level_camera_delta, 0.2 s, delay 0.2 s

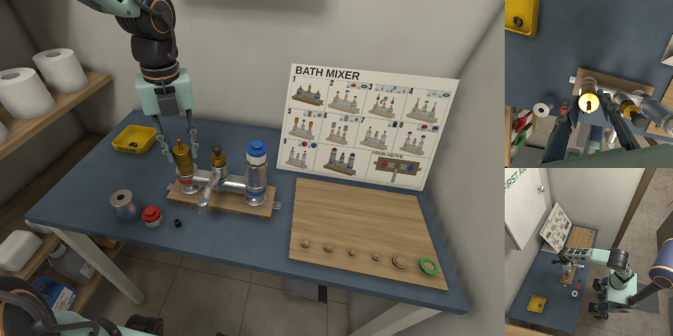R -162 377 424, 0 100 0, 95 0 31, 40. Base. Camera 528, 1 71 70, 100 -2 0

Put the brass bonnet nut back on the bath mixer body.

R500501500500484500514 B500500500
